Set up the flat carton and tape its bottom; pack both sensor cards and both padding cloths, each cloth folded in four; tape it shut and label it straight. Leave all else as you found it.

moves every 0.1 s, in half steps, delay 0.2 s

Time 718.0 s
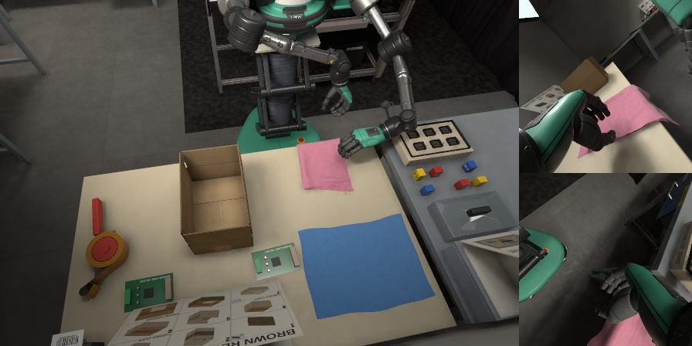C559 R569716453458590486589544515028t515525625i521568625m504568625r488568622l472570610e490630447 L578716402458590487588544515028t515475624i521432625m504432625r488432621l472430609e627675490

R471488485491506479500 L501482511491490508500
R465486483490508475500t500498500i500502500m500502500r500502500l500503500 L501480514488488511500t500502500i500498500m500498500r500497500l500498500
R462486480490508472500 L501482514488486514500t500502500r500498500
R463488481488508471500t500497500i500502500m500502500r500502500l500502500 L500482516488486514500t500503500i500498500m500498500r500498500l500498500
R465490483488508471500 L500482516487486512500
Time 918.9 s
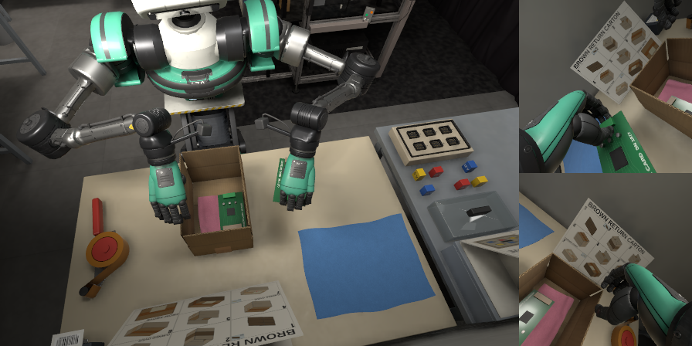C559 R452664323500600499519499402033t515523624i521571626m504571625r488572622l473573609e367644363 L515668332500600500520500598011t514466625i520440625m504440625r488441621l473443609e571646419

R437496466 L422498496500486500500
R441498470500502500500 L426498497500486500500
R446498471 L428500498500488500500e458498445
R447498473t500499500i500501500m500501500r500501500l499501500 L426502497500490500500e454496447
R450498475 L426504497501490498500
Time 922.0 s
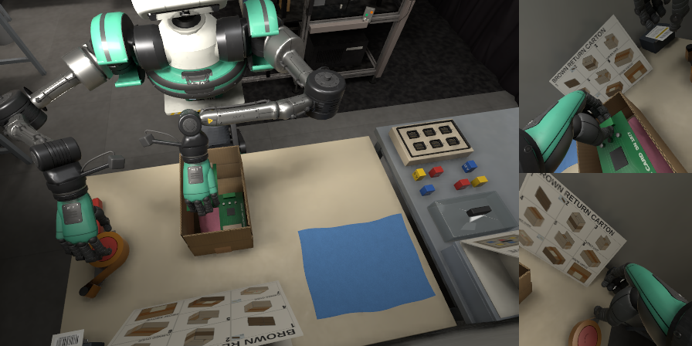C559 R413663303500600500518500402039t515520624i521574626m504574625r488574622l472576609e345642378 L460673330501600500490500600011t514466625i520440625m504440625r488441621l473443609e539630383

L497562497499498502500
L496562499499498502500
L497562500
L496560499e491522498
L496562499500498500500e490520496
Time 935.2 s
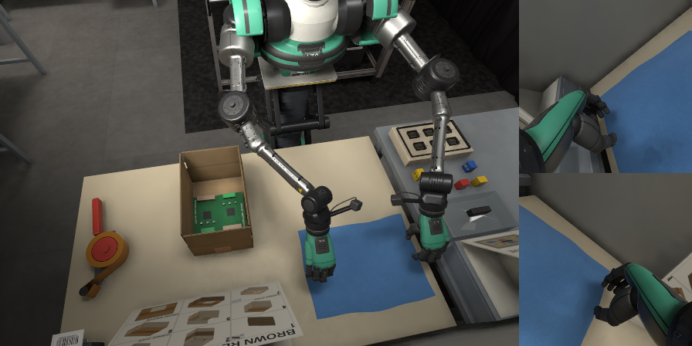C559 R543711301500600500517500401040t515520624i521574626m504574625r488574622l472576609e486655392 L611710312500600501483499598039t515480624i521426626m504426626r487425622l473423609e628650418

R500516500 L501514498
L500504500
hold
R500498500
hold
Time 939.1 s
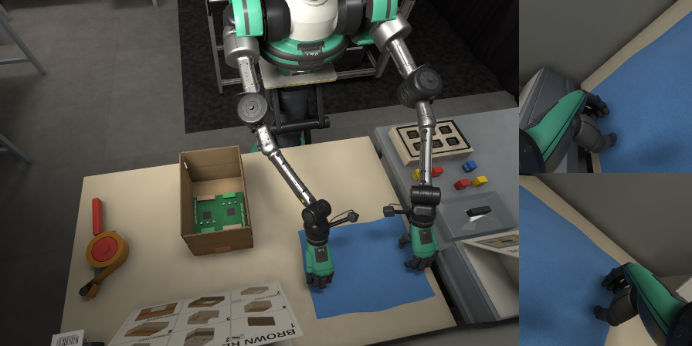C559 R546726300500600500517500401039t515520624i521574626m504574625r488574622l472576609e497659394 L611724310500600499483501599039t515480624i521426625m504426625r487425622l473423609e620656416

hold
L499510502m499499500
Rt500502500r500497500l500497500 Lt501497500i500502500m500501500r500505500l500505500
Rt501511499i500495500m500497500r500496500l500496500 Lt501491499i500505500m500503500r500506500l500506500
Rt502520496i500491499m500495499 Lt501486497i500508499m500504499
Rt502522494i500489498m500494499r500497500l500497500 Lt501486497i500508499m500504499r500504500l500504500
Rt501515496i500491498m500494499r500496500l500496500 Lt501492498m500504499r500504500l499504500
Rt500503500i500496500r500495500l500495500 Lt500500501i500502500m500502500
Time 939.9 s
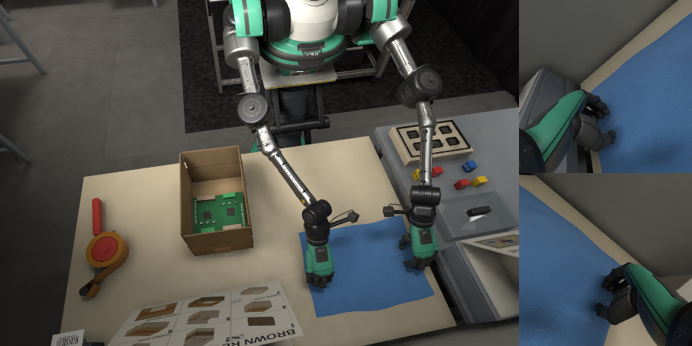C559 R546726300500600500517500401026t516529623i521569625m504571625r488570622l472573609e497659394 L611724310500600499483501599029t515473623i521430625m504429625r487431622l473429609e620656416

Rt499497502i500500501m500499501 Lm500502500r500503500l500503500
R499508502t499490503i500504501m500502501r500500499l500501500 Lt499504502m500501501
Rt499485504i500507502m500504502r500504500l500504500 Lt500503501r500502500l500503500
Rt499485503i500508502r500505500l500505500 L500510503t500503501r500502500
R497510500t499488503i500508502m499504502 Lr500502500l500502500
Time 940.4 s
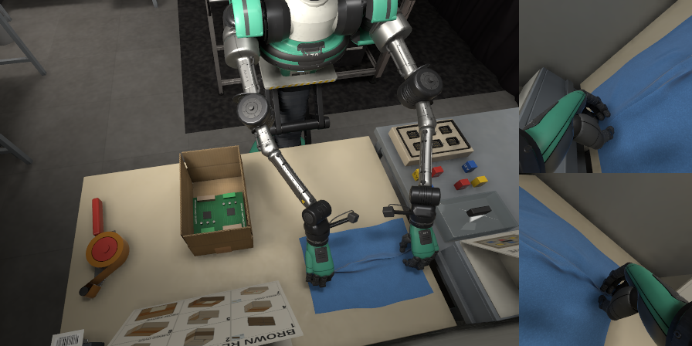C559 R546726300500600500517500401010t516538621i521562624m504566624r488565622l472568609e497659394 L611725310500600499483501599020t515468623i521434624m504433624r487436622l473433609e620656416

Rt499490502i500506501m499503501 Lt500503501i500500501
R497512500t500491501i501505501m499503501 L500512500
R497512500t500492501
R497510500t500494501i501501501m500500501r500499500l500498500
Rt500499500r500497500 L502512501t500503500i500498500r500497500l500497500
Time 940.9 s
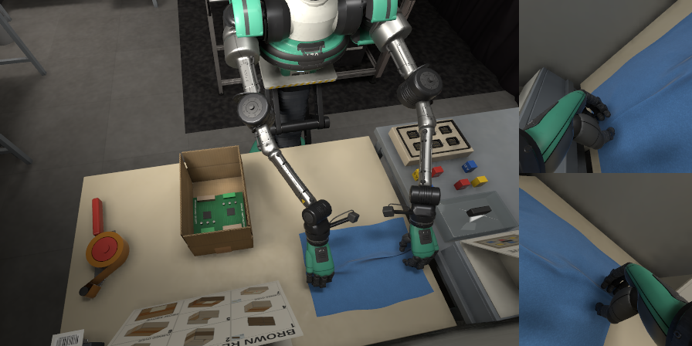C559 R546726300500600500517500401029t515525624i521570625m504570625r488570622l472573609e498659394 L611724310500600499483501599021t515470624i521435625m504433625r487438622l473436609e620656416

Rt501509498i500495499m500498499r500494500l500494500 Lt500504500i500497500m500498500r500494500l500494500
Rt501517496i499492497m500496498 L500510503t500505500r500494500l500493500
Rt502523494i499488497m500494498 Lt500503501i500498501m500500501r500497500l500497500
Rt502522493i499489497m501494498 L502510501i500498501m500499501r500501500l500501500
Rt501513495m501495499r500498500l500498500 Lt501494499i500501500m500501500r500505500l500505500
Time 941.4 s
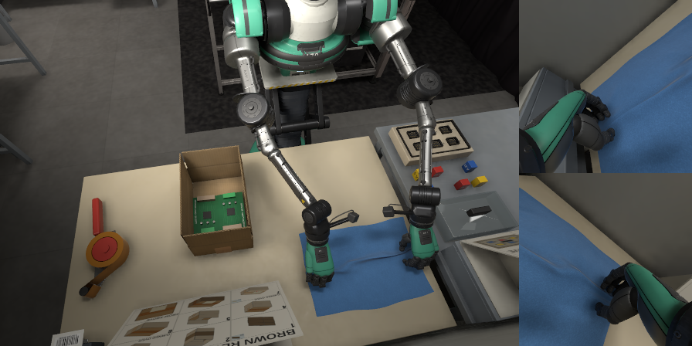C559 R546726300500600500517500401023t516530623i521567625m504568625r488565622l472567610e497659394 L611725310500600499483501599024t515472623i521434625m504433625r487433622l473431609e620656416

R499508502t500502500i500497500m500497500r500497500l500496500 Lt501488497i500504499m500503499r500505500l500506500
Rt499497502i500499501m500499501r500497500 L502510501501500498500
Rt499494503i501501501r500497500l500497500 Lt500496499i500502500m500501500
R499510502t499494503m500500501r500497500l500497500 Lt500502501r500501500
Rt499494502r500497500 L500510503t499505502i500499501r500502500l500501500
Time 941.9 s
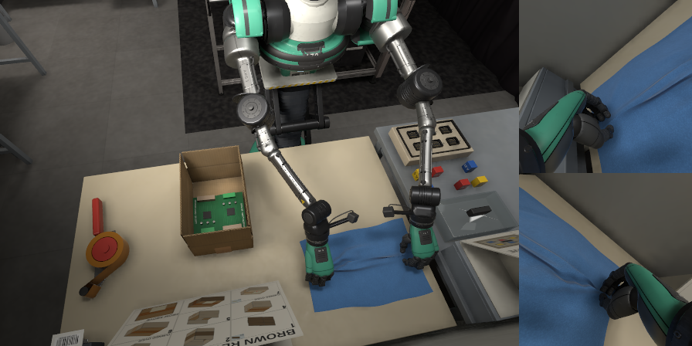C559 R546726300500600500517500401002t517543620i520559623m504562623r488562622l472563609e497659394 L611725310500600499483501599013t516464622i521437624m504435624r487437622l473436609e620656416

Ri500502501r500499500l500499500 Lt500503501
Rt500493501i500504501m500502501r500503500l500503500 Lt500502501m500500501l500502500
Rt500491502i500506501m500504501r500507500l500507500 Lt500502501r500501500
Rt500491502i500506501r500507500l500507500
Rt499491503i500506502m500504502 Lr500501500
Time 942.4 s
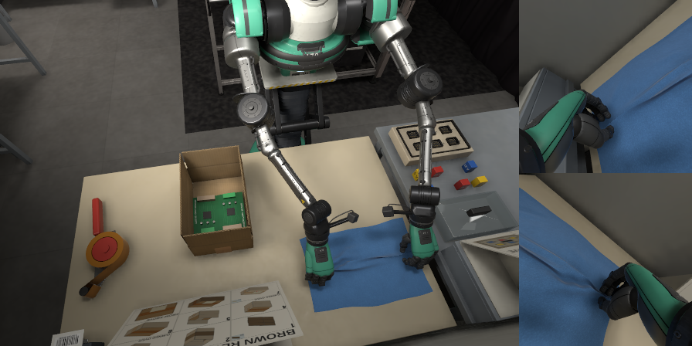C559 R546726300500600500517500401008t515537622i521559624m504561624r488559622l472561610e497659394 L611725310500600499483501599015t516466623i521437625m504435625r487439622l473437609e620656416

R497510500t499491502i500505502m500504502
R497510500t500498501i500503501m500501501r500497500l500497500
Rt501505499i500498499m500498499r500494500l500494500 Lt500503500r500498500l500498500
Rt501512497i500494498m500497499 Lt500501500r500499500l500499500
Rt502519494i500491497m500495498 Lt500494499i500502500m500502500r500501500l500501500
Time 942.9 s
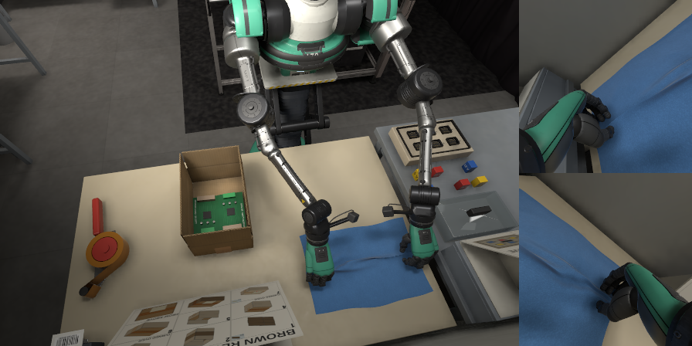C559 R546726300500600500517500401020t515530624i521565625m504565625r488565622l472567610e497659394 L611725310500600499483501599016t515467624i521437625m504436625r487440621l473438609e620656416

R500508500t502518493i500491497m500495498 Lt501487497i500505499m500503499
R500508500t501511496i500495499 Lt502482494i500508497m500505498r500501500
Rt500506498i500497500m500498500r500499500l500499500 Lt501489496i500506498m500504499r500501500
R499508502t500504499i500498500 Lt500498499i500502500m500501500r500501500l500501500
Rt500501500i500499500m500499501r500498500l500498500 Lt499502501i500500501
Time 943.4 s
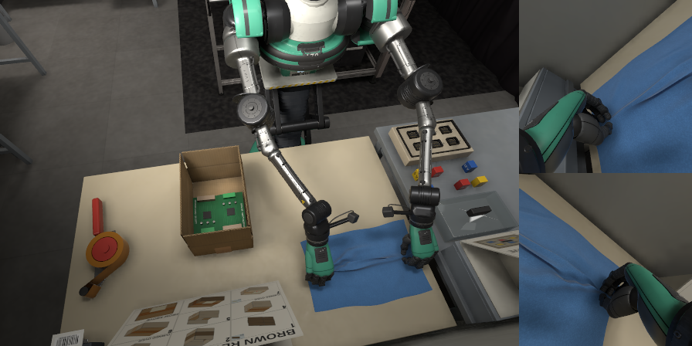C559 R546726300500600500517500401001t516544620i521559623m504561623r488560621l472562610e497659394 L611725310500600499483501599003t516457621i521441624m504439624r487441621l473439609e620656416

Rt500498501i500500501 Lt499504502m500499501r500501500
R499510502 Lt499502501r500501500l500501500
Ri500501501l500499500 L500512500t500502501
R499512502t500504499i500498500m500499500r500499500l500499500 Lt500496499i500502500m500501500r500501500l499502500
Rt500505498m500498500 Lt501492497i500504499m500502499
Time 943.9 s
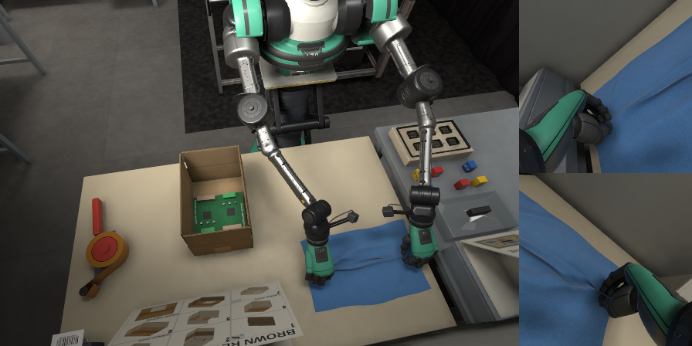C559 R546726300500600500517500401002t516541622i521558624m504560624r488558621l473560609e497659394 L611725310500600499483501599004t516459622i521441624m504440624r487442621l473440609e620656416

Rt501512495i500494498m500496499l500499500 L500510503t502485494i500508498m500504499r500501500
R499510502t501515494i500492497m500495499r500499500l500499500 Lt502484493i500509497m500505498
Rt503523489i499488495m500493498 Lt503475487i499514494m500508497r500501500
Rt503525487i499487494m500493497l500499500 Li499515494r500501500l500501500
Rt504529484i499483493m501491496r500499500l500499500 Lt503474485i499517493m501508497r500502500
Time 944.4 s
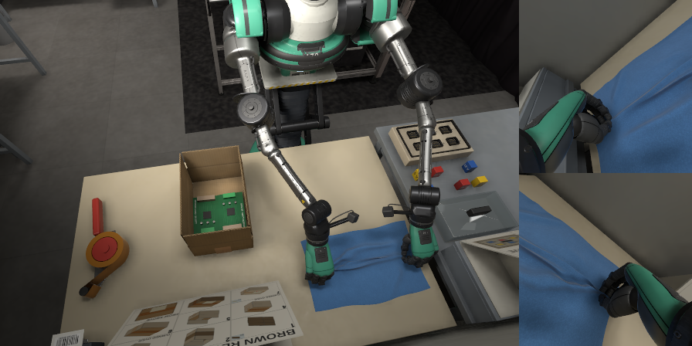C559 R546726300500600500517500401000t516543622i521558624m504558624r488556622l473559609e497659394 L611725310500600499483501599000t516455621i521442624m504441624r487443621l472442609e620656416

Rt504529483m501491496 Lt504473484i499518492m501508497l500502500
R497512500t504530483i500482493l500499500 Li498519492m501509497r500502500
Ri499481492r500499500 Lt503479487l500502500
Rm500490496l500499500 Li499519492m500505498
R497510500 Lt505478487m500504498r500501500
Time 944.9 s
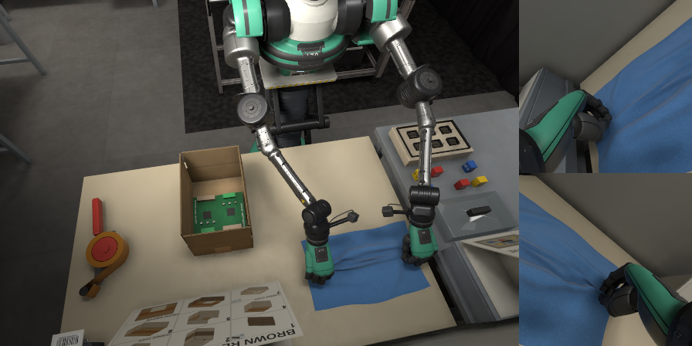C559 R546726300500600500517500401000t517544622i522559624m505558624r488555621l473557609e497659394 L611725310500600499483501599000t516448618i520443624m504448622r487446622l472444609e620656416

L503512500i498519492r500502500l500501500
Rr500499500 Lt503487492i495509496m500504498r500502500l500502500
R498500499500500500500i503480492 L498500499t498523512i497490505m500495504
Rl500499500 Lt499521512i497493505m500498504r500504501l500505500
Lt500520511l500505500
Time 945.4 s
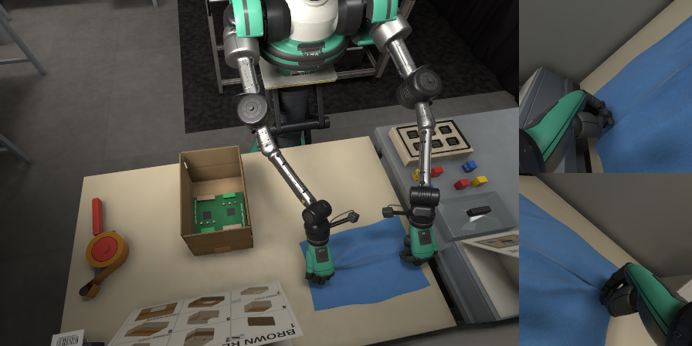C559 R546726300500600500517500401000t514544622i517559624m504557624r488554622l473557609e497659394 L611726310500600500483500599000t516435612i523455621m504451621r487449621l472446609e620657416

Rt505531482 Lt501517510i499499502m500501502r500504500
Lt501515509i499501501m500503501
Li499502500
Lt502513507m501501500
Ri500479491 Lt503501500i498511495m501505497
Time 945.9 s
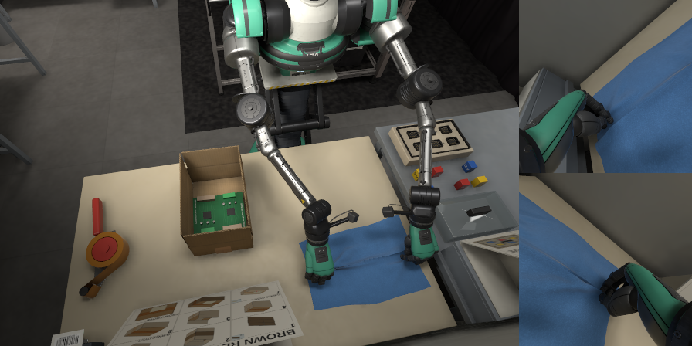C559 R546726300500600500517500401000t516544622i520559625m504557624r488554621l473556609e497659394 L611724310500600499483501599000t513439618i522448626m503451625r487453622l472451609e620656416

Rm501490495 Lt505486492i497520491m502510495
Lt506478485i496525487m502513493
Lt506480487i496524488
hold
Li496522489
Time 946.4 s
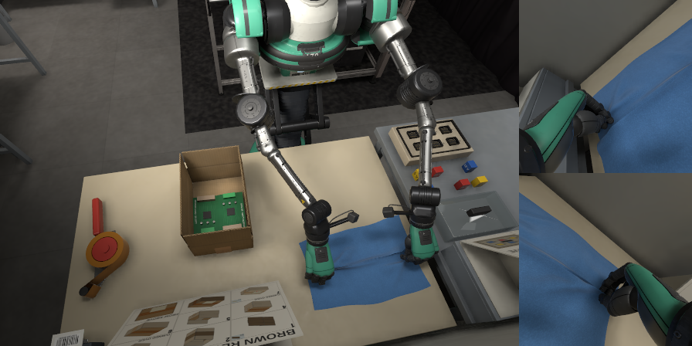C559 R546726300500600500517500401000t517544622i521559625m505558624r488554621l473556609e497659394 L611724310500600499483501599000t514437617i522451625m504453625r487453622l472451609e620656416

hold
L502504501
L502498501
L502490501
L500482500i496522489
L500480500t504491494i497515493m501504497r500496500l499496501
L499482502t502505502i498509496m500500499r500497500l500497500
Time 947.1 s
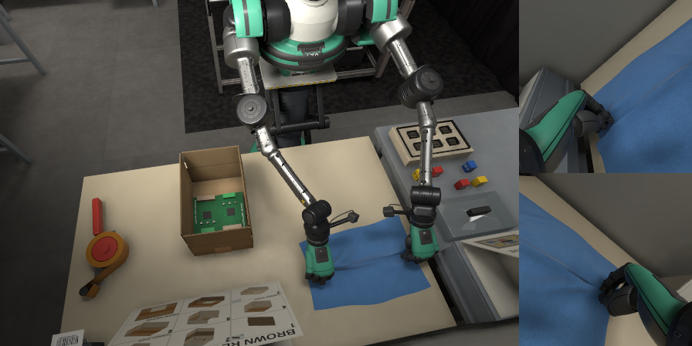C559 R546726300500600500517500401000t517544622i521559625m505558625r488554621l473556609e497659394 L611724310500600500483500599000t514437617i523450626m504454625r487453622l472451609e621656416

L500488503t501522507i500495499m500489502r500492500l500492500
L499492502t501527508i501487500m499484503r500487500l500485500
Lt500532509i501483500m499478503r500483501l500483500
Lt499539510i502479500m498478503r500483500l500486500
Lt498545510i502476502m499479502r501489500l500486500
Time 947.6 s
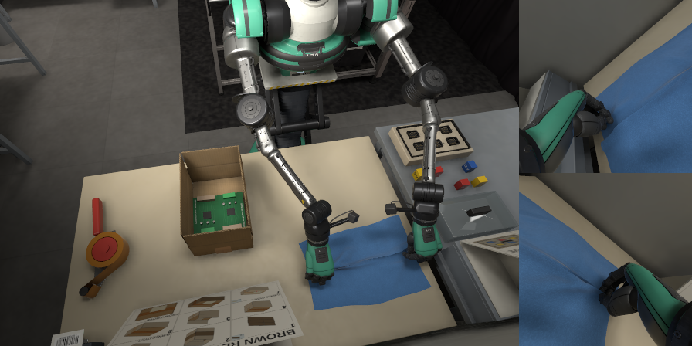C559 R546726300500600500517500401000t517544622i521559625m505558624r488554621l473556609e497659394 L611720311500600500483500599000t514438616i522450623m504453622r487445622l472442609e623654417

Lt500537507i502479502m501484501r500490499l500489500
Lt500515500i499490501r500493500
Lt501505499
Li498499500
hold
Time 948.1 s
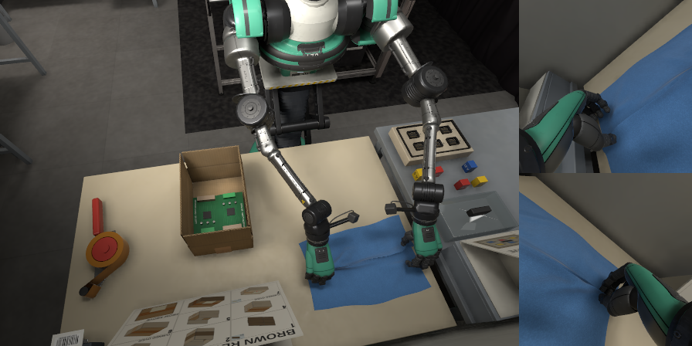C559 R546726300500600500517500401000t517544622i521559625m505558624r488554621l473556609e497659394 L611720310500600500483500599044t513482626i524424624m503424625r487424622l472421610e623654417

Lt501500500i499500501
Li499500501
Lt501498499i499501501m500501500r500501500l500501500
L498500506i499502500
L495500512499500502500t501497500m500502500r500503500
L498502514497498500500t501497500m500501500l500502500
L498504511497500500500t501489498i500505499m501503499
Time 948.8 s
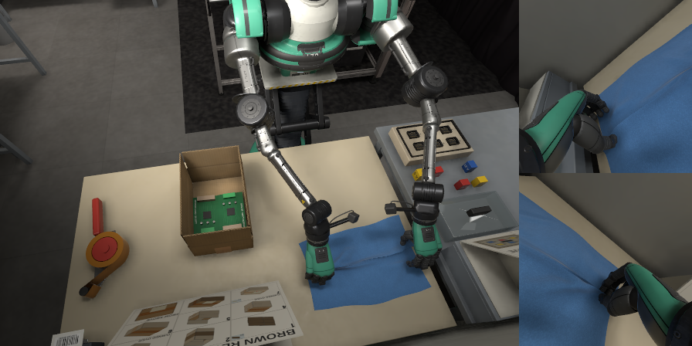C559 R546726300500600500517500401000t517544622i521559625m505558624r488554621l473556609e497659394 L611720311500600500483500599044t514482624i521423625m504424625r487423622l472421609e623654417

R500502500 L498508509497500500500t500499500i500501500m500501500
L497512503t500502500i500501500m500501500
L500514500i500499501
L500512500
hold
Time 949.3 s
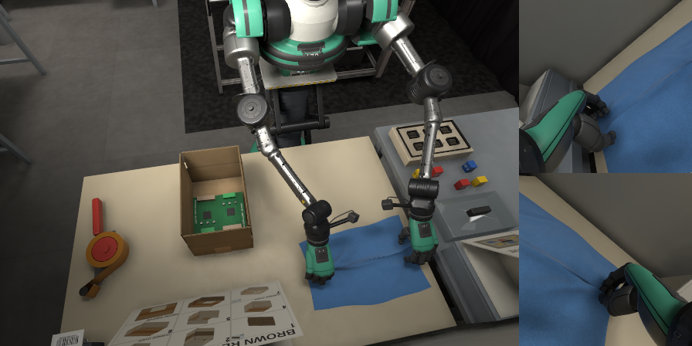C559 R546726300500600500517500401000t517544622i521559625m505558624r488554621l473556609e497659394 L610721313500600497483503599037t515478624i521426625m504426625r487425622l472423609e627656419

hold
hold
L500502500
L501508498
L500512500
L500514500
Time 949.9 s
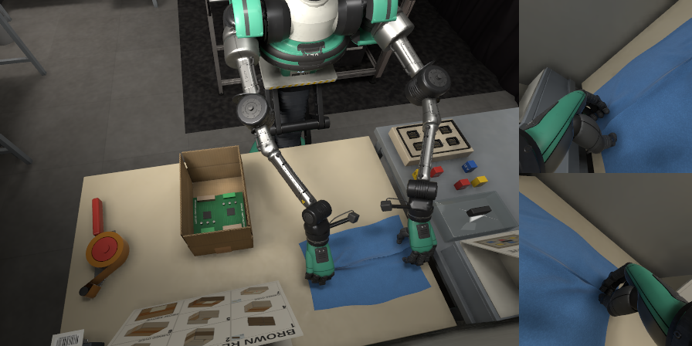C559 R546726300500600500517500401000t517544622i521559625m505558624r488554621l473556609e497659394 L610723313500600498483502598040t515480624i521426626m504426625r487425622l472423609e627656419

L500512500
L500514500
L500512500t501500501
L502510501
hold
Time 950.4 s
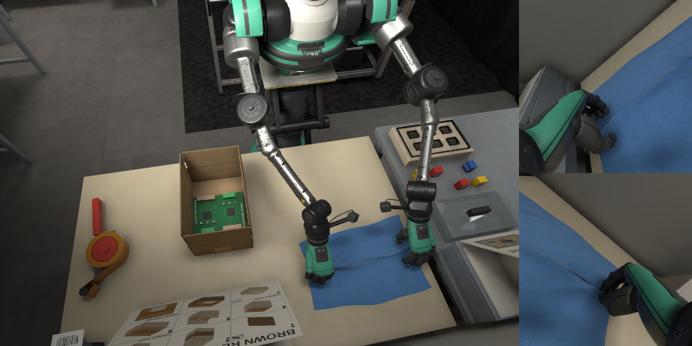C559 R546726300500600500517500401000t517544622i521559625m505558624r488554621l473556609e497659394 L610724313500600498483502599040t514480624i521426626m504426625r487425622l472423609e625657419

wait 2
L503510500t502501500
L503508500t502498500i500502500r500504500l500504500
Lt501493499i500504499m500502500r500506500l500507500
Lt502488498i500507499m500503500
Lt502487498i500507499r500503500
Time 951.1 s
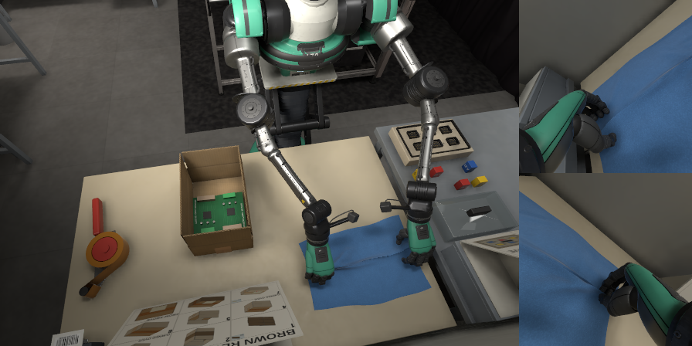C559 R546726300500600500517500401000t517544622i521559625m505558624r488554621l473556609e497659394 L610724313500600498483502599039t514480624i521427626m504426625r487427622l472425609e626657419

L500508500t501487497i500507499m500504499r500503500l500502500
Lt500494499i500504499r500503500l500503500
L502508501t500500501i500502500m500503500r500504500l500504500
Lt500504502i500499501
L502508501t500505502r500503500l500503500
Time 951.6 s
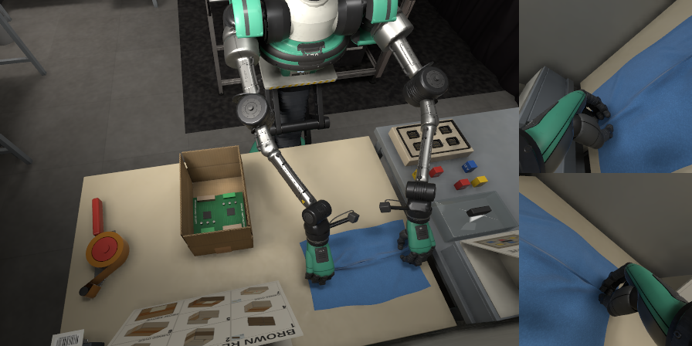C559 R546726300500600500517500401000t517544622i521559625m505558624r488554621l473556609e497659394 L610725313500600497483503598016t516464622i521436624m504431624r487434622l472431609e626657419

hold
Lt499505501
L503510503t499507502i500497501r500498500l500498500
Lt499509502i500495501m500499501r500494500l500494500
Lt499510502i500495501m500498501r500493500l500493500
Lt499511501i500495500
Lt500511501i500496500
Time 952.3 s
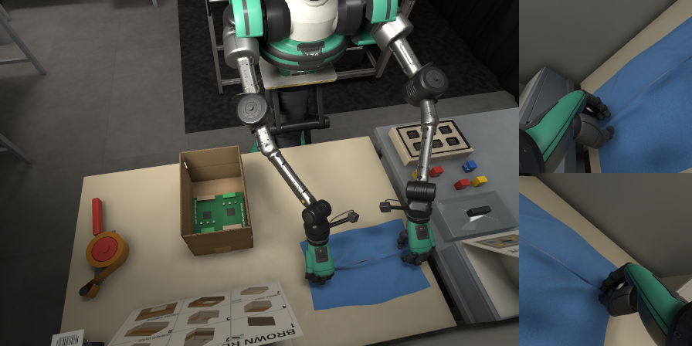C559 R546726300500600500517500401000t517544622i521559625m505558624r488554621l473556609e497659394 L610724313500600497483503599021t515468623i521433625m504432625r487433622l472431609e626657419

Lt500510501
L502510501t500509502m500499500
Lt500503501m500501500r500503500l500503500
Lt501493499i500504499m500503499r500506500l500505500
L502510504t502484496i500509498m500505498
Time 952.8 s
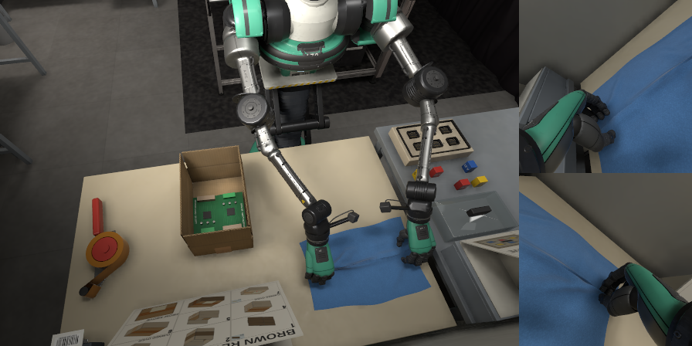C559 R546726300500600500517500401000t517544622i521559625m505558624r488554621l473556609e497659394 L610724313500600497483503599031t515475624i521429625m504430625r487430622l472428609e625657419

Lt502479494i500511497m500506498l500503500
Lt503478492i500511497m500506498r500502500l500502500
Lt501488496i500507499m500505499r500502500l500503500
L502506501t500498500i500503500m500503500r500503500l500503500
Lt499505503i500501501m500501501r500503500l500504500
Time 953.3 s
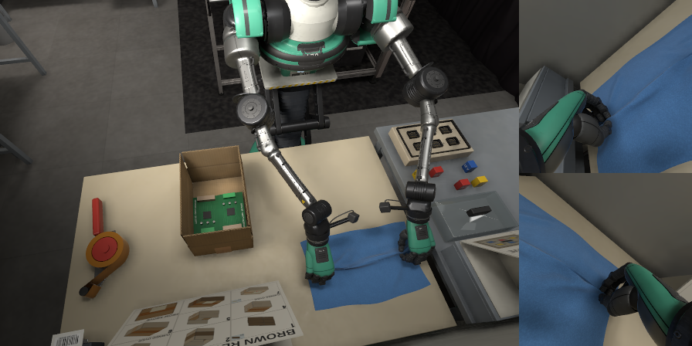C559 R546726300500600500517500401000t517544622i521559625m505558624r488554621l473556609e497659394 L610725313500600497483503599001t517454618i521440623m504437623r487436622l472433609e626657419

L502508501t499507503i500500501r500503500
L502510501t499508503i500499501m500500501r500503500l500503500
Lt499506502i500498501
Lt499506502i500497501m500499501l500502500
Ll500501500
Lt499508502i500496501m500497501r500497500l500497500
